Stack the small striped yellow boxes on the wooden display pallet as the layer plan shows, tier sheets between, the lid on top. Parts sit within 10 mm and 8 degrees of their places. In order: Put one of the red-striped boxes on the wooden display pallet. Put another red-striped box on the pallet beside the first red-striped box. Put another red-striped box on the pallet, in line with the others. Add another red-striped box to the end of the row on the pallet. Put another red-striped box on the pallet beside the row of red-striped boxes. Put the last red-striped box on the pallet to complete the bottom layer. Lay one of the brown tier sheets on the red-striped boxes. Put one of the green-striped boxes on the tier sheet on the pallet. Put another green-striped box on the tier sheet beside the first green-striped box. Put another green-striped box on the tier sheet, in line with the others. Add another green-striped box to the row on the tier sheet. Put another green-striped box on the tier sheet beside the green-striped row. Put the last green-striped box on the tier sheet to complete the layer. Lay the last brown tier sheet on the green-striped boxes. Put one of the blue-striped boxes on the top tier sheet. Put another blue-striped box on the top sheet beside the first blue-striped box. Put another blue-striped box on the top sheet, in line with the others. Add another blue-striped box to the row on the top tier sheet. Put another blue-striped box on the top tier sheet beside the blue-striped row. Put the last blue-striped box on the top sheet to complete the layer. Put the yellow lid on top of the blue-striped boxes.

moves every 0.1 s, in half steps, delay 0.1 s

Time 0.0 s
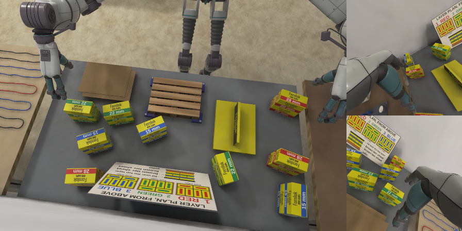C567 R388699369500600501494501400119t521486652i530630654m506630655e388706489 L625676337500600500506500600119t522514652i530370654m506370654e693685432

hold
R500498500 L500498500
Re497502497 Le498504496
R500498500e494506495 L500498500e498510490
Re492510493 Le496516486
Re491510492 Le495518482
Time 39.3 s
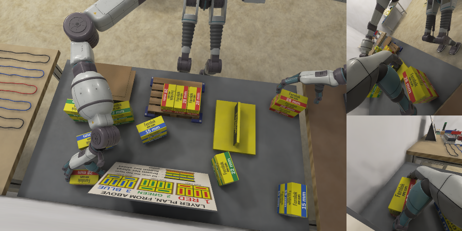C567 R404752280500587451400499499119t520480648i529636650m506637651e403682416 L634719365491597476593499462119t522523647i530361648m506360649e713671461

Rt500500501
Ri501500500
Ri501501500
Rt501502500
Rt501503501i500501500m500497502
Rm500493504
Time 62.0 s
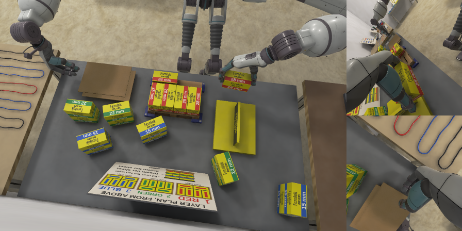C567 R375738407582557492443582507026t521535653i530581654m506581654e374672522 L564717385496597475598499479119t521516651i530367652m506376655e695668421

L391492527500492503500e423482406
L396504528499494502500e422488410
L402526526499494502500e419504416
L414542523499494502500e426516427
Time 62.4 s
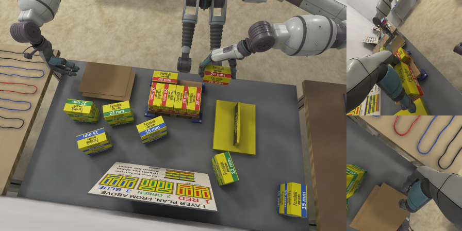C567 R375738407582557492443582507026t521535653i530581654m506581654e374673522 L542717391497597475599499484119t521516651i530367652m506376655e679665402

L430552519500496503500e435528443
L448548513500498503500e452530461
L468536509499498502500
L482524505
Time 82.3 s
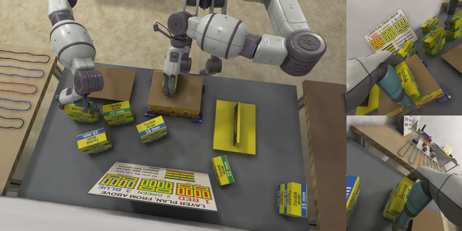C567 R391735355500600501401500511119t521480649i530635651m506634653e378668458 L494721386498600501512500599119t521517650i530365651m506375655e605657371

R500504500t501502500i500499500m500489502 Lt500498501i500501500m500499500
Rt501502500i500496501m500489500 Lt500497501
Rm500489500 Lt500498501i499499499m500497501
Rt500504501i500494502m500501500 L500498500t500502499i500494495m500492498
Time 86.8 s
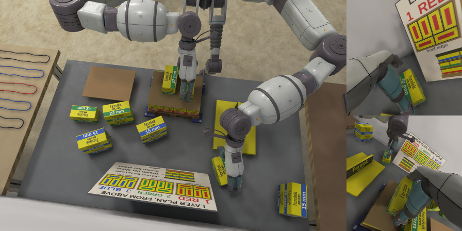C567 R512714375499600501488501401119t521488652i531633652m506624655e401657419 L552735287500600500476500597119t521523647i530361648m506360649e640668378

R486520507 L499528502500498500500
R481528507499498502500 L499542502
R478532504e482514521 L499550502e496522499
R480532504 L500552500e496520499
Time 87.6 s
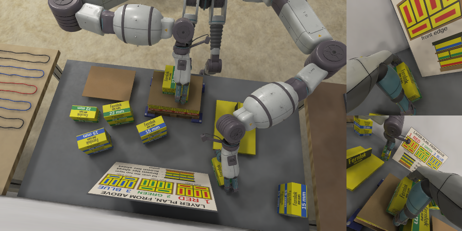C567 R507722376499600500489500401119t521488652i531633652m506624655e397662424 L552749287500600500475500597119t521523647i530361648m506360649e639675378

R500500500 L500500500
hold
Rt499516503i499481506m500488501 Lt500499500i500501501m500502501
R500502500t500505501i500494502m500496500 L500502500t500496503i500505503m500506503
Rt500500501i500499500m500501500 L500504500t500493505i500508505m500509505
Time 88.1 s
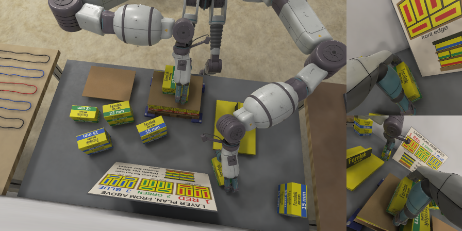C567 R507722376499600500489500401119t521488652i530636651m507624655e397662424 L551749287500600500475500597119t521522647i530361648m506362650e639675378

Rt500501500 L500506500t500490505i500510505m500510504
Rt500503501i500499500 L500506500i500511504m500510502
Rt500506502i500499500m500499500 Lt501498500i500502501m500510501
Rt500504502i500500499m500501500 Lm500511500
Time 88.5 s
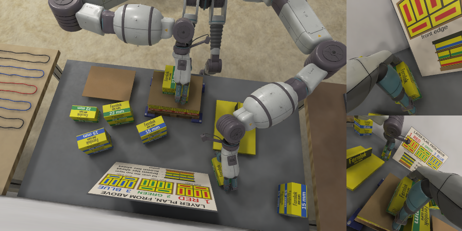C567 R507722377499600501489501401119t521479649i531637650m507628654e397662424 L552749287500600499475501597119t521520650i530366652m506374654e639675378

Rt500501500i500504497m500505499 Lt500489503i500507502m500501500
Rt500494496i499509493m499510496 Lt500478506i500517505m500502500
R500490500500500500500i499506496m499508496 Lt500466507i500522505m500506501
R501478498504500498500t500498498i500502499m500504498 Lt500464507i500521505m500510501
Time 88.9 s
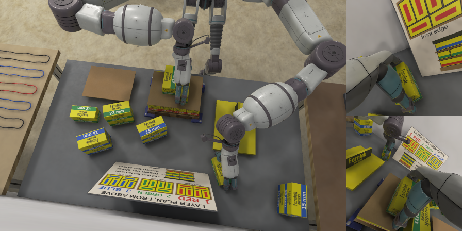C567 R507722377499600500489500401119t522479648i530642645m506635652e397662424 L551749287500600499475501597119t521516651i530369653m506376654e639675378

R504470493515500498500t500501501i500498502
R506470490527500497500t500502501i500497502 Lt501466506m500511501
R508474491531500495500i500497502m500499500e512474489
R508480497528500495500i500497502
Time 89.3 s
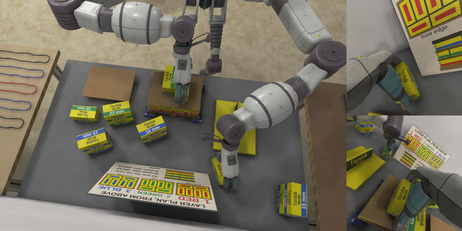C567 R508717376500599510489510401119t521479648i530641647m506637651e397659423 L551749287500600500475500597119t520515651i530369653m506376655e639675378

R506486511518500497500i500497502 L500494500
R506494524510500498500i500497502 L499478502
R504498532 L495448506500502500500e504470501
R504498535 L491422511e506456502
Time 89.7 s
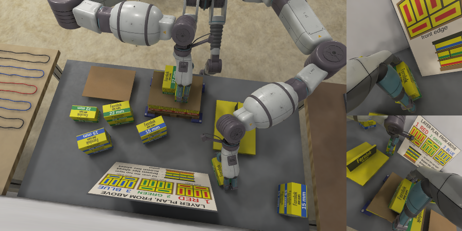C567 R510714379503597525489525404119t521480648i530638649m506637651e398657422 L551747287500600500475500597119t520515651i530369653m506376655e640673378

R505498537 L487406518500502500500e506452502
R504500532i500499500 L484406521e502456501
R503498521 L480408525500502500500e499452502
R500492506m499499500 L476412530500504500500e500454503
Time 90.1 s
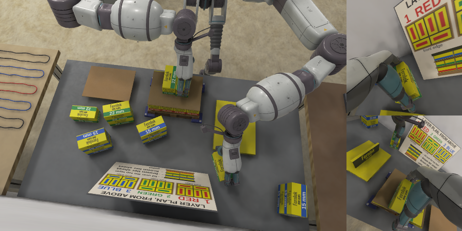C567 R510714386503597524489524404119t521480648i530637650m506637651e398656423 L549728291500600500476500597119t520515651i530369653m506376655e641663379

R495478490502498501500 L470424540503504500500e494462500
R486464482500496503500 L462438549503506500500e494470500
R472454478497490503500 L452450561500506500500e490472499
R455460482497482503500m501500500 L446462570500508500500e484476497
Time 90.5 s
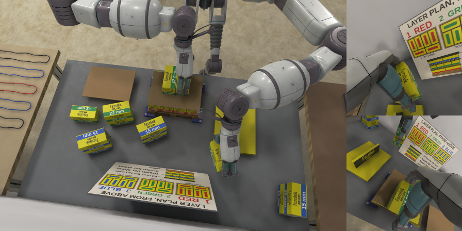C567 R509710384502597525490525404119t521480648i530636650m505636651e398654424 L543715298500600500479500598119t520515651i530369653m506376655e640658379

R435472480497474503500 L440470575501508498500e478480494
R421488478495470503500 L438476576503508500500e478482494
R411500477493466505500 L438478576503508500500t501467506i499521505e474482493
R405506478493462505500 L440474575501508498500e471478493
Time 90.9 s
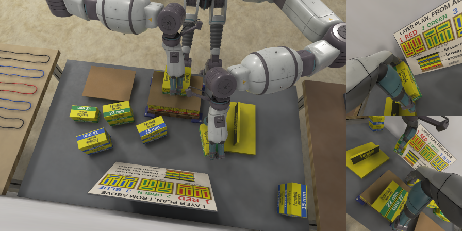C567 R495704379494598521509522403119t521480648i530636650m506636651e387656440 L530708315500600500485500599119t520515651i530369653m506376655e636652378

R404510479493462505500 L440476578501508498500e467480492
R402508478492462503500 L440476578502508501500e468480494
R404510479492462503500 L440478578502508501500
R404508479492462503500 L441478576501508498500
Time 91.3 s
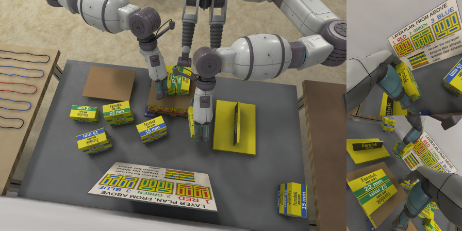C567 R475706375486598514535518408119t521480648i530636650m506636651e378661459 L518703331499600500491500600119t520515651i530369653m506376655e629649376

R404508479492462503500 L440476578501510498500
R401508479492462503500 L440478578503510500500e453480493
R401508479490462502500 L441482576503508500500e450480493
R402510478492460501500 L440484578500508500500e444480494
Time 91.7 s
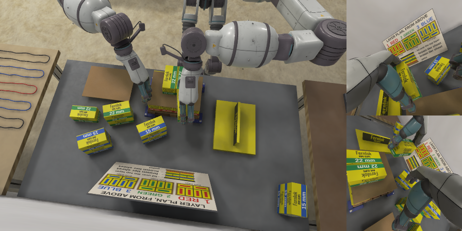C567 R454707370482598504559514420119t521480648i530636650m506636651e374666475 L505699347500600500497500600119t520515651i530369653m506376655e619645375

R402510478492460501500 L440488578500508500500e442484494
R402508478492462501500 L440494578500508500500t502468506i499521505e437484496
R401510479492462501500 L440500578503508500500e432490496
R401508479493462499500 L440502578503508500500e432496496
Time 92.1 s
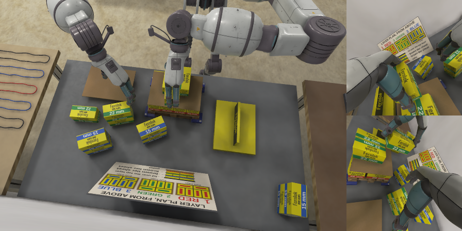C567 R434709365483598493579509439119t521480648i530636650m506636651e372667483 L493697363500600499503501600119t521515651i530369653m506376655e606642374

R401508477491460498500 L441510576500508500500e433496497
R402510478491460498500 L445522572500508500500
R402512478493462499500 L450536563500508500500
R404516476493464499500 L457546555503506500500
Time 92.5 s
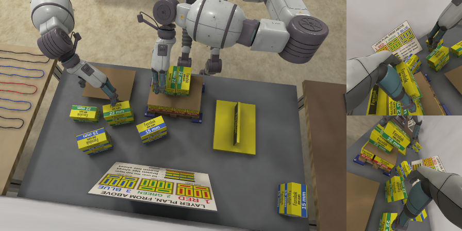C567 R414711360489598483593504463119t521480648i530636650m506636651e372668484 L481700379500600500508500600119t521515651i530369653m506376655e592643373

R412532479493466499500 L467554543503504500500
R425548482494470500500 L475548531500504500500e464522498
R442566487497476500500e504506474 L484536521e479512503
R458574490497482500500e503502479 L492522512t500468506
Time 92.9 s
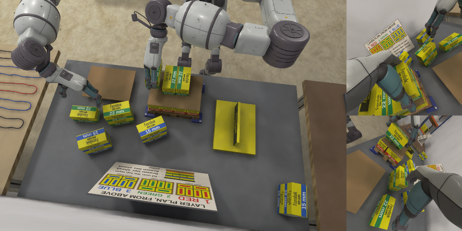C567 R397719356496597476599501486119t521480648i530636650m506636651e373670478 L474710387500600500512500599119t521515651i530369653m506376655e584647373

R473574495499490502500 L499510504502500501500
R484566497499496502500
R494548498500498500500
R496530499
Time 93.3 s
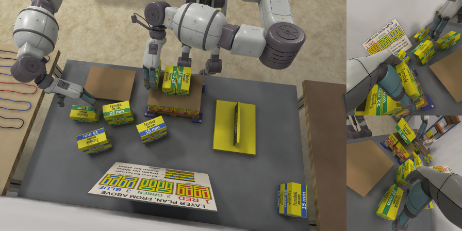C567 R392733355498597475600500493119t521480648i530636650m506636651e373671476 L474712388500600500512500599119t521516651i530369653m506376655e584648373

hold
hold
R502500501
hold
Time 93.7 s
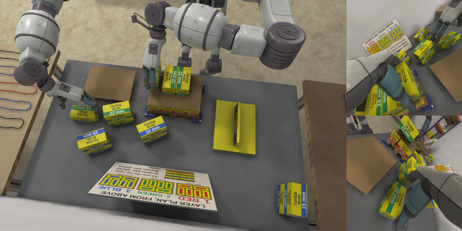C567 R392736355498597475600500493119t521480648i530636650m506636651e373672476 L474712388500600501512500599119t521516651i530369653m506376655e584648373

hold
Lt499468506m501511501
R500504500t500498499i500502499m500503499 L500502500
R500510500 L503508500
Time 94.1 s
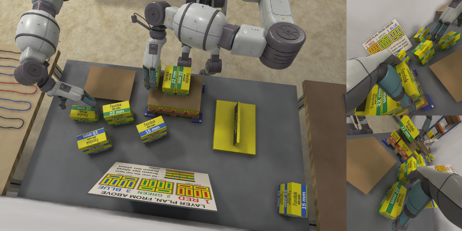C567 R392736355498597475600500493119t521479648i530637649m506637650e373672476 L474712388500600501512500599119t520516651i530369653m506376655e584649373

R503522500499498502500t500498499i500502499 L509516502498500499500
R503534500 L516524500
R503546500 L520528499
R500550500 L521530497
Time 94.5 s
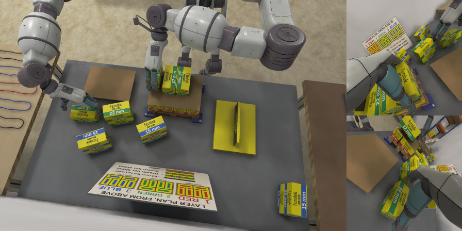C567 R392743355498597475600501494119t521477647i530639648m506639650e373673475 L477717388500600500512500599119t520516651i530369653m507376655e586651372

R500546500 L515524498
R500532500 L508516499
R500516500 L502508501t501469506m499512501
R500506500
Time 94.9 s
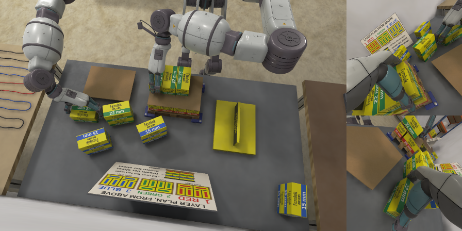C567 R392750355498597475600500494119t521477647i530639648m506639650e374675474 L479721388500600500512500599119t520516651i530369653m506376655e588654372

hold
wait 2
R500502500t500504502i500496502m500496502 L500502500t500485504i500511503m500506500
R500504500t500507504i500493504m500492504 Lt499500500i500501500m500501500
R500506500t500510505i500491505m500490504 Lt500500499i500499500m500499500
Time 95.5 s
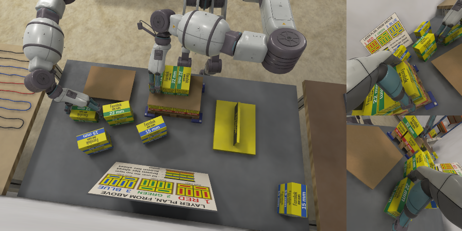C567 R392750355498597475600501494119t521478647i530638649m506638650e374675474 L479721388500600500512500599119t520516651i530369653m506376655e588654372

R500506500t500507503i500490504m500489502 Lt500499500
Rt500499499i500499500m500489501 Li500501500m500499500
Rm500490501 Lt500500499i500501499
Ri500501499m500499500 Lt500504497i500496496m500495499
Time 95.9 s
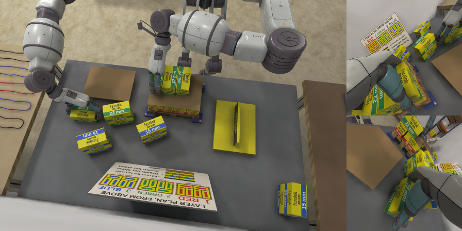C567 R392751355498597475600500494119t521480649i530634651m506623654e374675474 L479721388500600500512500599119t520519650i530367652m506374655e588654372

Rt501514504i500492503m500497501 L500498500t497507495i500491494m500488495
Rt501526506i500484505m500493501 L500486497t500504497i500493497m500488495e504486501
Rt501533506i499479505m500488501 L501470496500502500500t501501500i500498500e505476504
Ri499479505m500488500 L501446493500504500500t503499501i500502502e512464505
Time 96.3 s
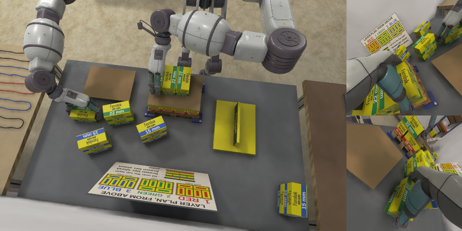C567 R392751355498597475600500494119t521486650i530631652m506623655e374675474 L479719387500600500512500599119t519524646i530359647m506362650e588651372

R500500500m500487500 L501432487500506500500i500502501e519462506
R500492500e500494500 L503434476500512500500
R502478501t500526504 L506452463500520500500
R504452498500502500500 L509470447500528500500
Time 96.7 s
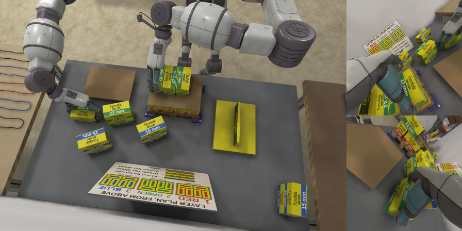C567 R392750355498597475600500494118t522488651i529630652m506622655e374674474 L479707384500600500519500598119t522523647i530362648m506361650e594644373

R507436501 L513492440500534500500
R509422502499504502500 L513502434502538501500
R510420504 L511506430500540503500
R513420503500504500500t499525503i500479505 L512508428500540503500
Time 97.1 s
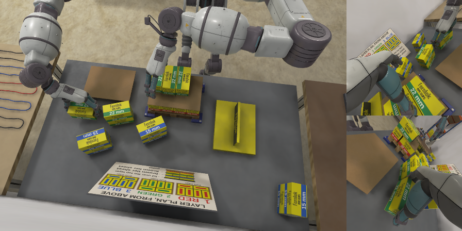C567 R393737355497597474600501492119t522488652i530632652m506624654e373672478 L481705371501600500542500591119t522523647i530361648m506361650e607649372

R517422502501506498500 L512508428500540503500e564528503
R521424503501508498500e496482507 L512512428502542501500
R527428505500508500500e499486513 L512514428499542502500
R537432506500512500500t498523503m500484501e497488516 L512518428500540503500
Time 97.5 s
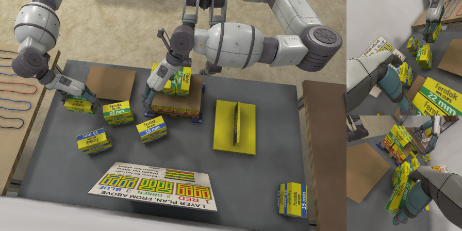C567 R397721356496597475599501487119t522490652i530633651m506625654e373669480 L483707357501600500567499574119t522523647i530361648m506361650e617654373

R547444510501516498500 L512522428500540503500
R557454510500518500500 L512528428502540501500
R565466514500522500500 L512528428500540500500
R572474515500524500500 L511530430499538502500
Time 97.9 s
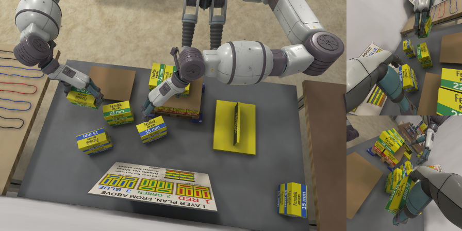C567 R407710358492597476597502476119t522489652i530633651m507625654e372668484 L486711342501600500585499552119t522523647i530361648m506361650e621662373

R576480516500524497500 L510528434500538503500
R577484515500524497500 L509524444500532503500e491534498
R577484515498526499500t497522503 L508520454500526500500
R579482516498526499500 L504512469500518500500
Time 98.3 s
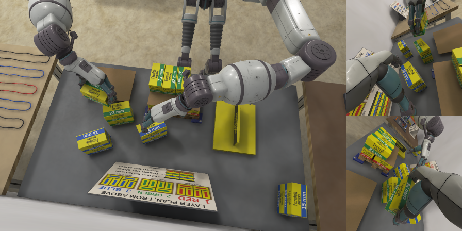C567 R423706360488597478591502458119t521489652i530633651m507625654e372667486 L488717329500600500596500529119t522523647i530361648m506361650e620669372

R578484518498526499500 L503508481500510500500
R579486516498526499500
R577484515498526499500 L501502498498502499500
R579484516500524500500
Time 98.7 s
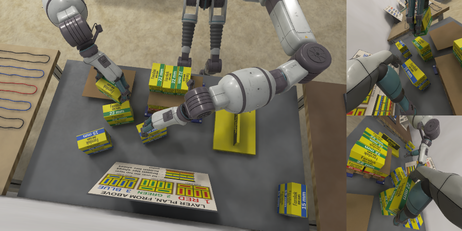C567 R437703363484597479582502443119t520489652i530633651m507625654e372667486 L488718326500600500597500523119t522523647i530361648m506361650e618671372

R577484515501524498500 L500500500500500500500
R580484515500526497500e506486463 Le498500499
R577484515498526499500
R579486516500524500500
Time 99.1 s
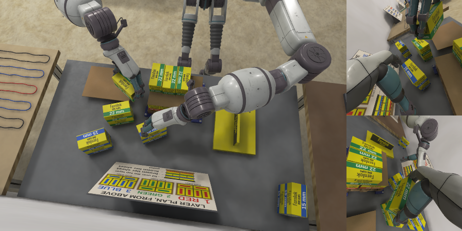C567 R452700367481597483571501429119t520489652i530633651m507625654e373665480 L488718326500600500598500522119t522523647i530361648m506361650e618671372

R579490516500524500500
R580492515500526500500t499522503i500477506
R579494513500526500500
R580496515500526500500e527474417
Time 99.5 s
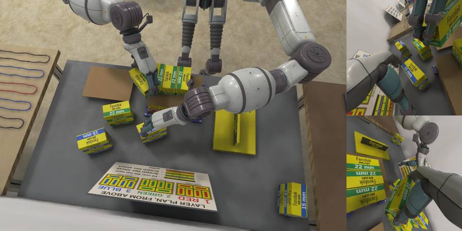C567 R471698370477597487554501416119t520489652i530633651m507625654e377662463 L488718326500600500598500522119t522523647i530361648m506361650e618671372

R580498515500526500500
R580498515500526500500
R580500515500526500500
R579498513500526500500e559470397
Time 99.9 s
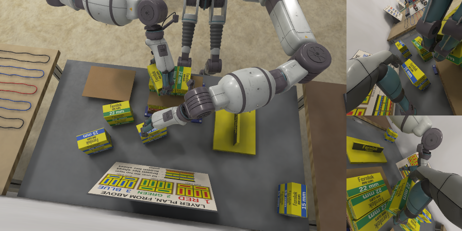C567 R485698373476597491540501408119t520489652i531633651m507625654e382658449 L489718326500600500598500522119t522523647i530361648m506361650e618671372

R580498515500526500500e568466395
R579498516499526502500e580464394
R579500516499526502500e585466397
R577504515500526500500t500521503i499476506e591468402
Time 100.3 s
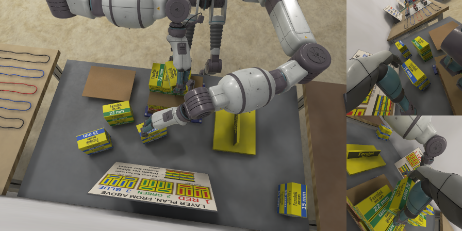C567 R501698376474597495521501402119t520489652i531633651m507625654e395652427 L488718326500600500598500522119t522523647i530361648m506361650e618671372

R576508514502526501500e597468407
R574514512500524500500e597452423
R568528514502522501500e591442439
R557534510500518500500e585438455
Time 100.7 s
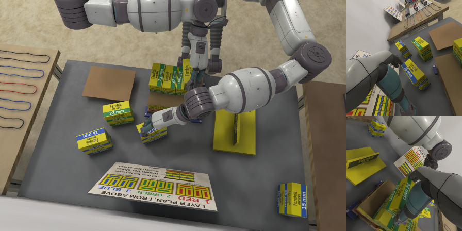C567 R518700380474597500501500400119t521489652i530633651m507625654e419641406 L489719326500600501598500522119t522523647i530361648m506361650e618671372

R547546510500516500500e574456461
R536548508500512500500e560466471
R524542506500508500500e544484477
R513530503e526500486
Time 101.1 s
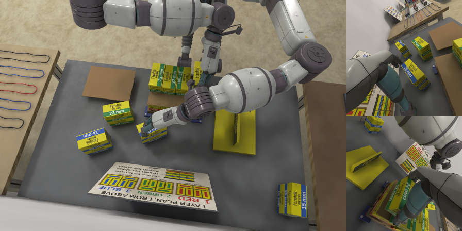C567 R527710381473596503490501401119t521489652i530633651m507625654e432634399 L489718326500600500598500522119t522523647i530361648m506361650e618671372

R509518502501502498500e514506491
Rt498520503i499475506
R502502501
hold
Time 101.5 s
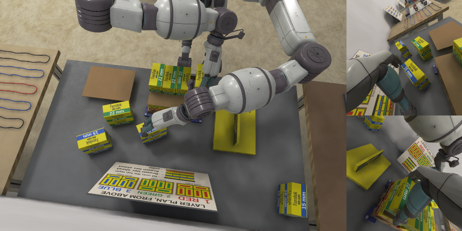C567 R529713382474596504488501401119t521489652i530633651m507625654e433634398 L488718326500600500598500522119t522523647i530361648m506361650e618671372

hold
R496504502499500502500
R493512505
R486522507499500502500
R479530506499500502500
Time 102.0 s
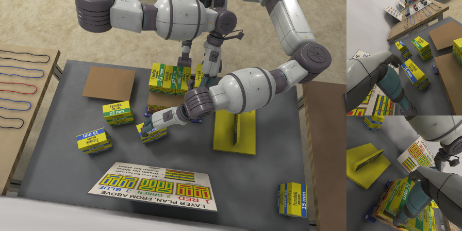C567 R528715382473596504488501401119t521488652i530633651m507624655e433636398 L489718326500600500598500522119t522523647i530361648m506361650e618671372

R478532504
R482530503
R489522504
R496514502
